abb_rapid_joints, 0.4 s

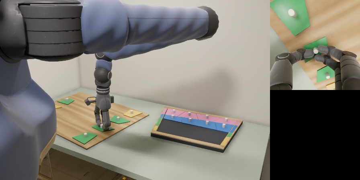R joints 89 47 -111 122 -69 -13 136, 602 -223 15, 3 4 -100, 90 44 5, 5, tips 0 -14 158, 15 17 160, -15 10 160. Torso joints 749. Base. Camera -516 -470 600, 94 8 -33, 8 -100 0
MoveAbsJ [88.8,47.1,-110.9,121.7,-69.0,-13.4,135.9], vmax, fine, tool0;
g_MoveTo 4.8;
Set_thumb [0.0,-14.0,158.4];
Set_index [15.2,16.7,160.5];
Set_middle [-15.2,9.7,160.1];
Set_torso [749.3];
Set_base [0.0,0.0,0.0];

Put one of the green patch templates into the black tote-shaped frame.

MoveAbsJ [89.0,47.2,-110.7,121.9,-69.2,-13.3,136.0], vmax, fine, tool0;
g_MoveTo 0.0;
Set_thumb [0.0,-11.2,155.6];
Set_index [15.2,11.0,157.4];
Set_middle [-15.2,7.4,157.6];
